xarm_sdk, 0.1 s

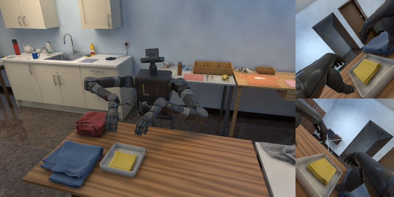R 622 -95 164, 47 17 -87, 82 29 50, 79, tips 15 0 124, 21 94 125, 4 94 125, -13 94 122, -27 93 108. L 610 72 164, 48 -16 -86, -82 27 -50, 79, tips 15 0 125, 21 -94 126, 4 -94 126, -13 -95 122, -27 -92 108. Base. Camera 1534 395 843, -87 -26 -42, -28 96 -2
right.set_servo_cartesian([621.9, -95.2, 164.0, 150.1, -0.1, 109.8])
right.set_gripper_position(699)
right.move_thumb(14.8, -0.3, 124.4)
right.move_index(21.0, 93.5, 125.4)
right.move_middle(3.9, 93.9, 125.4)
right.move_ring(-13.0, 94.2, 121.9)
right.move_little(-27.2, 93.4, 107.6)
left.set_servo_cartesian([610.5, 71.6, 164.4, -149.9, 0.0, -108.0])
left.set_gripper_position(703)
left.move_thumb(14.8, 0.4, 124.6)
left.move_index(21.2, -94.1, 125.7)
left.move_middle(3.8, -93.9, 125.6)
left.move_ring(-12.6, -94.6, 122.1)
left.move_little(-26.8, -91.9, 108.1)
base.move(0.0, 0.0, 0.0)

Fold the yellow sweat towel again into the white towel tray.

right.set_servo_cartesian([594.9, -106.2, 179.9, 150.2, -0.1, 106.3])
right.set_gripper_position(758)
right.move_thumb(14.8, -3.7, 124.4)
right.move_index(20.9, 97.3, 125.4)
right.move_middle(3.9, 96.6, 125.4)
right.move_ring(-13.0, 98.0, 121.8)
right.move_little(-27.7, 97.9, 105.5)
left.set_servo_cartesian([581.9, 90.3, 179.3, -149.9, 0.0, -107.5])
left.set_gripper_position(763)
left.move_thumb(14.9, 3.7, 124.6)
left.move_index(21.2, -97.7, 125.7)
left.move_middle(3.8, -97.5, 125.6)
left.move_ring(-12.6, -98.3, 122.1)
left.move_little(-27.9, -98.1, 105.4)
base.move(0.0, 0.1, 0.0)
